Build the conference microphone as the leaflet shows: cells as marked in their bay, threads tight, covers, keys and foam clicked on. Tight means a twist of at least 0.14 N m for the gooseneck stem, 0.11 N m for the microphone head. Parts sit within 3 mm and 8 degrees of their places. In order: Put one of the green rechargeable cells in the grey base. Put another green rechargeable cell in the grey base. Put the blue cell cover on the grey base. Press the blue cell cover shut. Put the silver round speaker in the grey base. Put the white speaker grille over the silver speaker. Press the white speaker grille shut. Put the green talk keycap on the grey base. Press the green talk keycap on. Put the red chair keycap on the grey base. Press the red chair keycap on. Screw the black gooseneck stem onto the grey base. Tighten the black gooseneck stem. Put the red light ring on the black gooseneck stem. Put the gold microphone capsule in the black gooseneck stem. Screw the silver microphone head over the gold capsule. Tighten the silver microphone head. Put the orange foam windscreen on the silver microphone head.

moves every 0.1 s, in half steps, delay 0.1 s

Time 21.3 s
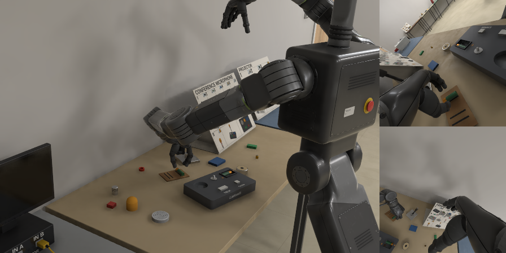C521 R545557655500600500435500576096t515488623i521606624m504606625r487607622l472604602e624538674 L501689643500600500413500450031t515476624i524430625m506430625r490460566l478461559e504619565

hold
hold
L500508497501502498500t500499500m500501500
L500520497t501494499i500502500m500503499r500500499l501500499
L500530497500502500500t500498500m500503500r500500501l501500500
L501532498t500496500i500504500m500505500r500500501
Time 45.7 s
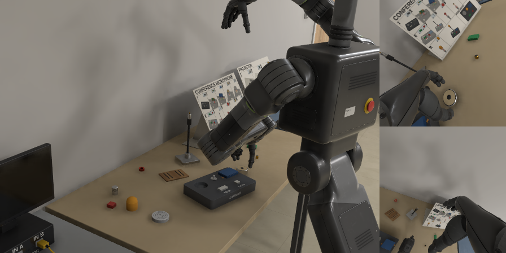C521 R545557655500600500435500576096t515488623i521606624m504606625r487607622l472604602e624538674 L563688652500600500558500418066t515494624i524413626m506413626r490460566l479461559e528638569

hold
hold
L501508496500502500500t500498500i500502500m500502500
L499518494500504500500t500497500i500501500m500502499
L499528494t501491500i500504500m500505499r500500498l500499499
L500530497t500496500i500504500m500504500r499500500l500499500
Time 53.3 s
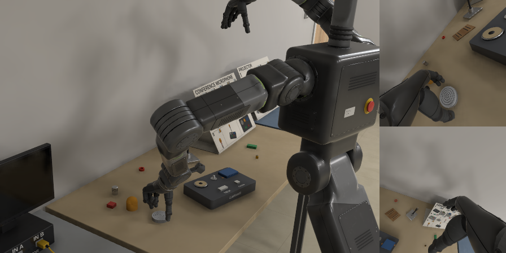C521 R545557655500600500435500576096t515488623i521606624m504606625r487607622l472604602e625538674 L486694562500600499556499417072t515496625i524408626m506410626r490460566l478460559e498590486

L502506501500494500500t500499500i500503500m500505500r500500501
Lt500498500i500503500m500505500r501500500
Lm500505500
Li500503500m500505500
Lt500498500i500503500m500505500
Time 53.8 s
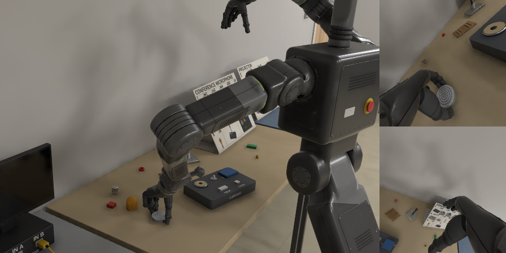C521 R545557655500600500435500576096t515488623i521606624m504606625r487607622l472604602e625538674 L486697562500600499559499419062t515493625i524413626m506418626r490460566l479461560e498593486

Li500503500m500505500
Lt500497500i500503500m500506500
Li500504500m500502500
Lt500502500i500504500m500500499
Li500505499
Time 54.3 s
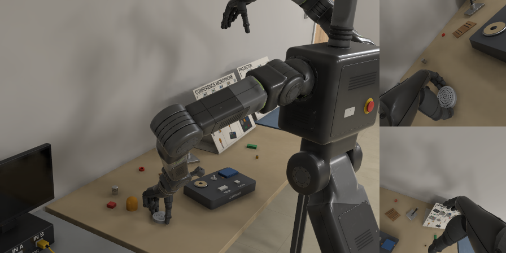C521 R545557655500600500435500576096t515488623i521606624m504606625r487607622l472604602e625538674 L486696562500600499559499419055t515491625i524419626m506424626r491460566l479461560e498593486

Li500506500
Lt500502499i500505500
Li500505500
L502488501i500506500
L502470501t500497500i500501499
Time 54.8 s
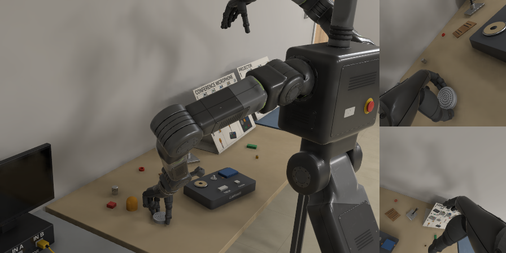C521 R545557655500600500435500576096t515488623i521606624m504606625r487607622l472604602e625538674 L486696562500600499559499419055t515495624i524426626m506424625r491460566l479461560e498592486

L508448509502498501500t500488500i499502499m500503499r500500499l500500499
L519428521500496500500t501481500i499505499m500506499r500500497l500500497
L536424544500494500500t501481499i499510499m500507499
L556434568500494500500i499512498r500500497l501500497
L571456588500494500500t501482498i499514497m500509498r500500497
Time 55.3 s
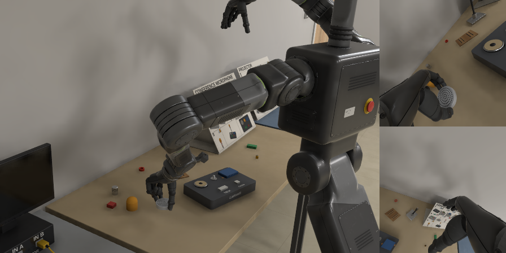C521 R545557655500600500435500576096t515488623i521606624m504606625r487607622l472604602e625538674 L490684566500600500561500420050t515490624i524425626m506425625r491460564l479460557e498587485

L577476595500494500500l501500498e485578560
L578490598500494500500t502482498r499500497l500500498
L578496598500494500500
L576500594500494500500t502481498i498512498m500507498r500500497l500500498
L572506586499494502500
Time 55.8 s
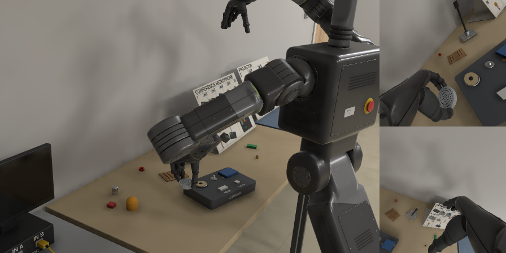C521 R545557655500600500435500576096t515488623i521606624m504606625r487607622l472604602e625538674 L508678589500600500565500424050t515492624i525427625m506427625r490460560l479460554e496606500

L556512565499496502500r500499498l500499498
L536520542e513542551
L516520518500498500500
L505512507t503481498r500499499l500499499
hold
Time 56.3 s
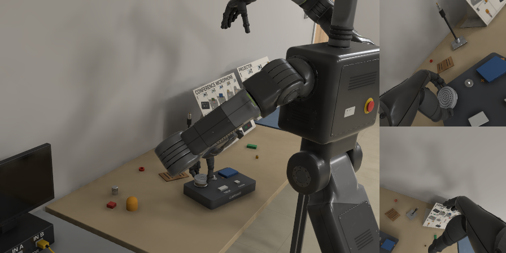C521 R545557655500600500435500576096t515488623i521606624m504606625r487607622l472604602e624538674 L520682604500600499568499426050t515492624i524427626m507427625r490459557l478459552e499622516

hold
L503498500t501481498r499498499
L502498501
L493504505494500498500
L487508510489500494500
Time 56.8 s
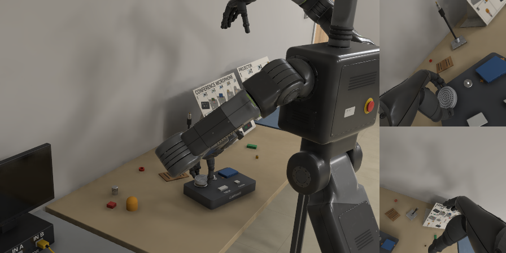C521 R545557655500600500435500576096t515488623i521606624m504606625r487607622l472604602e624538674 L519683604501600498568498426050t516492624i524427626m507427625r490457556l478458551e499622517

L488510508489500491500
L495508506492500491500
L502506501
L503504500
L505502497
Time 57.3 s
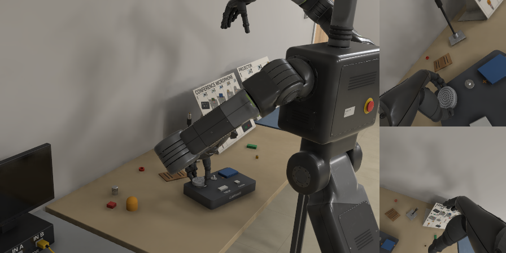C521 R545557655500600500435500576096t515488623i521606624m504606625r487607622l472604602e624538674 L518685605506600492567490427050t516492624i524427626m507427625r490457556l478458551e498622519

L505500497
L508498496
L508498496502500501500
L508500496507500508500
L505502497509500515500
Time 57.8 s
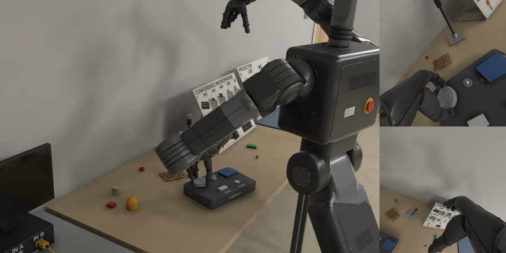C521 R545557655500600500435500576096t515488623i521606624m504606625r487607622l472604602e624538674 L519685604505600493567491427050t516492624i524427626m507427625r490457556l478458551e499622519

L504502498507500513500
L502500501505500509500
hold
hold
L501498498
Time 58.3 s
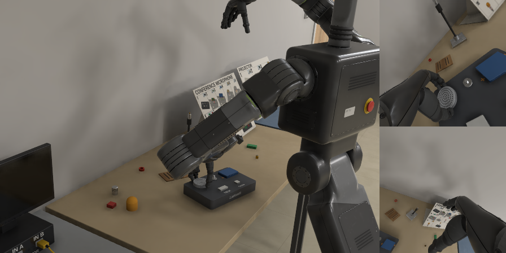C521 R545557655500600500435500576096t515488623i521606624m504606625r487607622l472604602e624538674 L519686604497600498568500426050t515491624i524426626m507427625r490457556l478458551e501624518

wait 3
L502498501500498500500t501486499i499509498m499505498
L502498501500496500500t500495500i500503500m500502500
L502498501500496500500t500501500i500499500m500499500
L501498498t500501500i500499500m501498500
Lt500501500i500498500m500498500
L501496498t500502500i500498500m500498500
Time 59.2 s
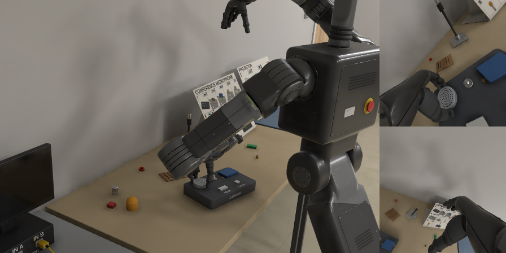C521 R545557655500600500435500576096t515488623i521606624m504606625r487607622l472604602e624538674 L519686605497600498569500428053t515494624i524425626m507425625r490457556l478458551e501625518

L505484497503502497500t500505500i500493500m500493500r500501501l500501501
L513474487504504495500i500488499m500489500r500501502
L533478465504504495500t500501500i499491499r500502506l501502505
L553492447t500497500r500501504l501501504e505494465
L542506457t500496500i500499500l501502503
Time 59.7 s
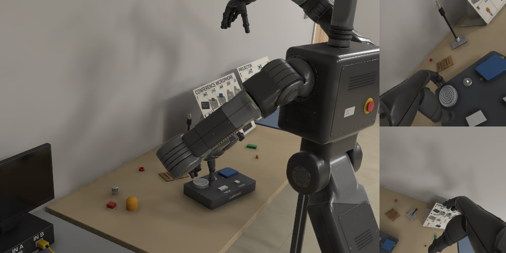C521 R545557655500600500435500576096t515488623i521606624m504606625r487607622l472604602e624538674 L521683602500600500568500426069t515498624i524413625m507415625r490459559l478460553e500623514

L519514482r500500502l501501503
L504520498
L503524500m500499501r500500502
L501524498r500500502l500500501
L503518497m500497502r500500502l500500501
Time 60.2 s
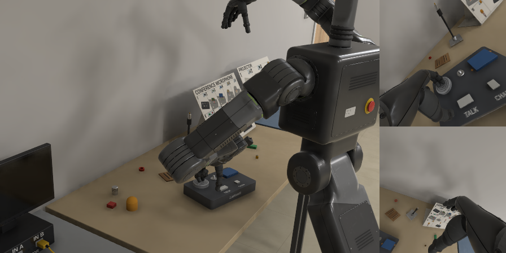C521 R545557654500600500435500576096t515488623i521606624m504606625r487607622l472604602e624538674 L526684596499600503568503427065t515494624i523414625m506415624r490459563l479462558e502623511

L503504497m500496502r500500502
L497488503i500498501l500499501
L472486529m500497502
L453490552i500501500
L463502542m500501499
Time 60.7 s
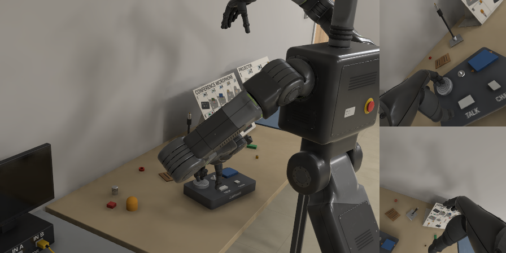C521 R545557655500600500435500576096t515488623i521606624m504606625r487607622l472604602e624538674 L525683598500600501568501426068t515494624i524412626m506411626r490459566l479461559e501623512

L485510519m500502499
L499516502500504500500
L501518498t500496500i500503500m500503500e497498500
L503512500t500494500i500505500m500505500
L503504500500498500500i500505500m500505500
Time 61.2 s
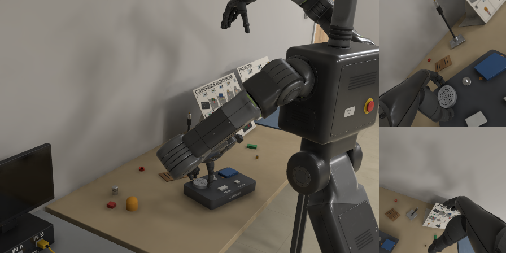C521 R545557655500600500435500576096t515488623i521606624m504606625r487607622l472604602e624538674 L520686603500600500566500425063t515492624i524415625m506414625r490459566l478461559e500623516

L503498500500496500500t500495500i500505500m500505500
Lt500496500i500505500m500505500
Lt500496500i500501500m500505500
Lt500501500m500505500
Lt500493500i499504500m500503499
Lt501484498i499509499m500506498r500500497l501500497
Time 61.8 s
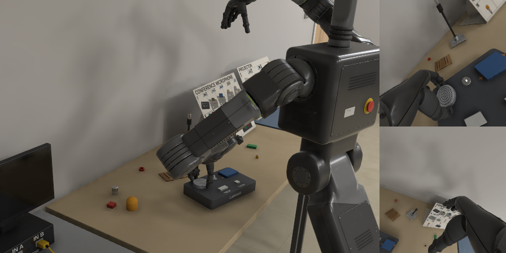C521 R545557655500600500435500576096t515488623i521606624m504606625r487607622l472604602e624538674 L520687603500600500568500426053t515488624i524419625m506421626r490459566l478461559e500623516

L503494500t501477496i499512498m500510497
L503490500r500500497
Lt501478496i499513498m500511497r500500497l501500498
Ll501500498
L502492501r500500497l500500498
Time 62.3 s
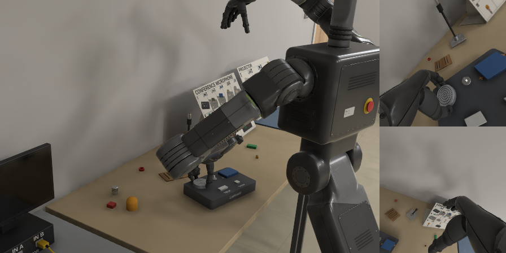C521 R545557655500600500435501576096t515488623i521606624m504606625r487607622l472604602e624538674 L520686603500600500568500426050t515485624i524420625m506421625r490460561l479461555e500623516

Ll500500498
Lr500499497l500500498
hold
Ri501500500r500492501l500499501 Lt502478496r500499498l500499498
Ri502500500m501500500r500462496l502480507
Rm502500500r502438471l505448498
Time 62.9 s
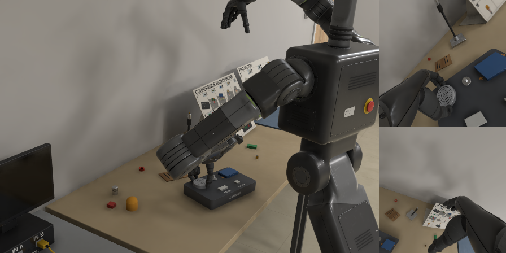C521 R545557655500600500435500576096t515488623i521606624m504606625r487605622l472604602e624538674 L520686603500600500568500426050t515486624i524421625m506421625r490459557l479460552e500623516

Ri502500500m502500500r503449450l507439471 Lm500511498r500499499l500499499
Rr503477453l505462452
Rl502489465
Rr500500492l500501484
hold
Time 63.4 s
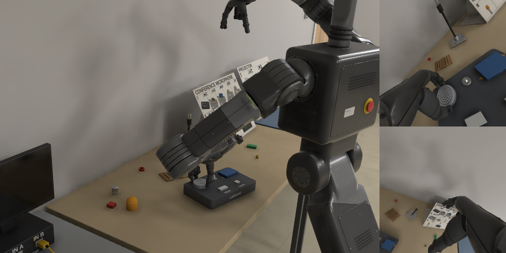C521 R545557655500600500435500576096t515488623i524605624m506606625r490540568l479539563e624538674 L520686603500600500568500426049t515486624i524421625m506422626r490458556l478459551e500623516

Rr500500499 Lt501488499i499506500m500505499
Rl500500499 L503492500500496500500t500499500i500499500m500501500
R506508505500502500500t500505501i500491501m500494500 L503492500500494500500t500501500m500499500
R511524512500506500500t500511501i500486501m500489500e519496505 Lt500501500i500498500m500498500
R518550525500512500500t500511501i500487500m500488500e531504512 L501488498t500501500i500498500m500498500
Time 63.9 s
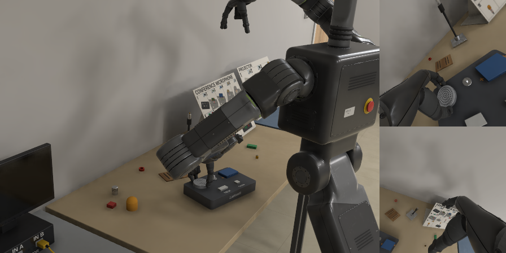C521 R545558655500600500436501577094t515491624i524599625m506603625r490540566l478539560e626538674 L520685604500600500569500428053t515488625i524420625m506420626r490458556l478459551e500623516

R526572538500518500500t500512500i500489500m500488500e537522522 L501472498500496500500t500502500i500497500m500497500
R531594548500522500500t500512500i500488500m500488500 L485456493500482500500t500499500i499505500m500505499r500502510l501502509
R533606555500524500500t500512500i500488500m500488500 L460448486499462502500t500499500i499505500
R536612557500526500500t500512500i500495500m500488500 L432448476499444502500t500499500i500505500
R535612556500526500500t500509500i500495500m500495500 L414456470500436500500t500495500
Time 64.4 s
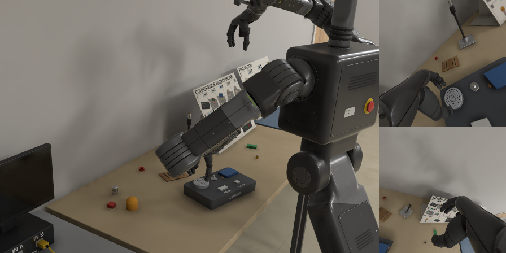C521 R551580666500600500450501587055t515511624i524579625m506582625r490540566l478539560e634548680 L514677602500600500581500441050t515488625i523422625m506424625r490460565l479461559e499621516

R535614556500528500500t500503500m500495500 L404462464500430500500t501486498i500505499m500505499r500500498l500500498e488482496
R535612556500526500500t500503500 L402470462500430500500t500496500i500502500m500501500r499500500l500501500e490484500
R535612556500526500500t500506499i499496499m500495499r500500499l501500499 L399478463499430502500t500497500i500503500m500501500l500500501e492488504
R536612557502526501500t500501500i500499500m500499500 L396488463497430500500t499502501i500499501m500498501r500500501l500500501
R535612556502526501500i500501500 L398500464499430502500i500499500
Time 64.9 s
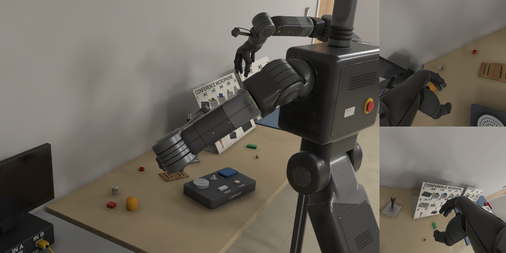C521 R560609681500600499472501596039t515520624i523574625m506574625r490540566l479539560e642563685 L490669593500600500600500497039t515481624i524426625m506426625r490460566l479461560e497618515

R536612554500528500500t500498500 L398510464500430500500t500501500
R536610554500528500500 L401520464500430500500
R535610556502526501500 L404530464499430502500
R535612556502526501500 L408538467499432502500e502512540
R535612556500526500500 L408544467499432502500e501510550
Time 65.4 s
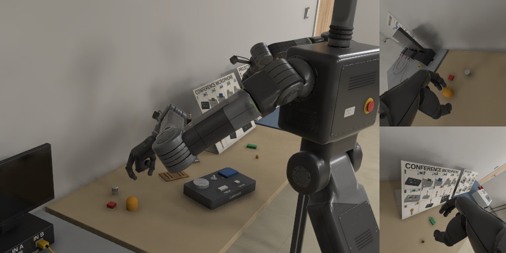C521 R567635694500600500492500600042t515518624i524575625m506575625r490540566l479539559e646574686 L466673585501600500586499551041t515481624i524425625m506425625r490460566l479461560e497620519

R535612556501526498500 L413546468500434503500
R535612556503526500500 L423550472499438502500
R536612554502526501500r500500501 L443548478499450502500
R536612554502528501500 L469544488500470503500
R532608549502526501500 L489530494500486503500
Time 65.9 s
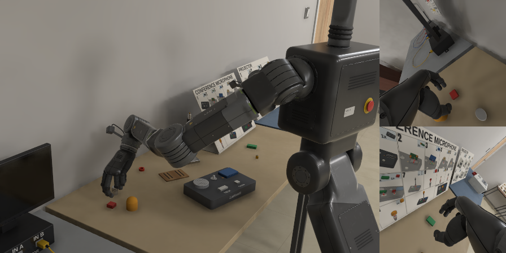C521 R576664708500600500515500599042t515518624i524575625m506575625r490540566l479539559e646588685 L446686578501600500547500588042t515482624i524425625m506425625r490460566l479461560e498623534

R527602542502524501500 L500514497
R521584532500518500500
R512564517500512500500
R503538505
R501516498502502501500
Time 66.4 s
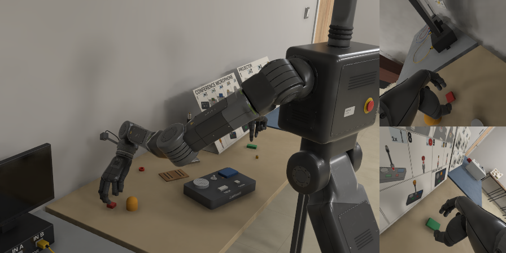C521 R582689718500600500533500594042t515518624i524575625m506575625r490540566l479539559e640601681 L444690577500600500541500591042t515482624i524425625m506425625r490460566l479461560e499624537

R503502500
hold
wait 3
R501496498
hold
hold
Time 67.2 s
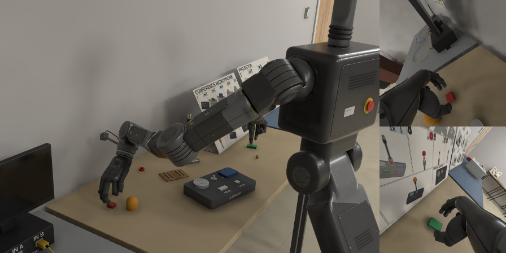C521 R582690718500600500534500594042t515518624i524575625m506575625r490540566l479539559e640601681 L444690577500600500542500591042t515482624i524425625m506425625r490460566l479461560e499624537

hold
R503508497500502500500t500501500m500499500
R502518494500504500500t500505500i500498500m500497499r500500499
R501530496t500501500m500498500
R500530497t500504500i500496500m500495500
R501522498500498500500t500503500i500496500
